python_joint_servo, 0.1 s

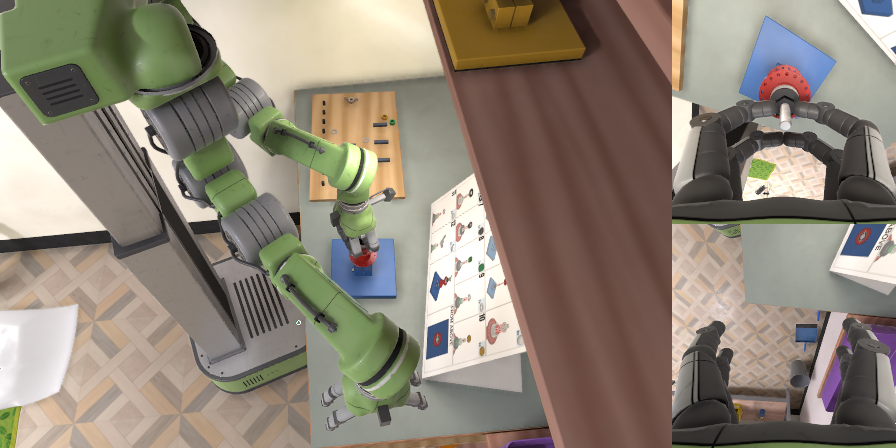R joints 75 -8 92 32 112 157 48, 192 -622 263, 0 0 -100, 98 -18 0, 126, tips 18 -74 147, 18 74 147, -18 74 147, -18 -74 147. L joints -65 20 41 45 49 -134 -153, 306 -280 152, 1 0 -100, 5 -100 0, 14, tips 19 16 130, 18 -14 131, -18 -7 128, -18 6 128. Torso joints 778. Base. Camera 110 -768 1062, 16 51 -85, 92 -38 -5
right.servo_j([1.313, -0.144, 1.602, 0.566, 1.959, 2.735, 0.833])
right.gripper.move(0.126)
right.move_thumb(0.018, -0.074, 0.147)
right.move_index(0.018, 0.074, 0.147)
right.move_middle(-0.018, 0.074, 0.147)
right.move_ring(-0.018, -0.074, 0.147)
left.servo_j([-1.133, 0.347, 0.718, 0.782, 0.859, -2.335, -2.668])
left.gripper.move(0.014)
left.move_thumb(0.019, 0.016, 0.130)
left.move_index(0.018, -0.014, 0.131)
left.move_middle(-0.018, -0.007, 0.128)
left.move_ring(-0.018, 0.006, 0.128)
torso.move(0.778)
base.move(0.000, 0.000, 0.000)

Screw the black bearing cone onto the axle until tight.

right.servo_j([1.314, -0.143, 1.602, 0.565, 1.959, 2.735, 0.833])
left.servo_j([-1.133, 0.350, 0.716, 0.780, 0.861, -2.336, -2.686])
left.gripper.move(0.017)
left.move_thumb(0.019, 0.018, 0.130)
left.move_index(0.018, -0.017, 0.131)
left.move_middle(-0.018, -0.009, 0.128)
left.move_ring(-0.018, 0.009, 0.128)
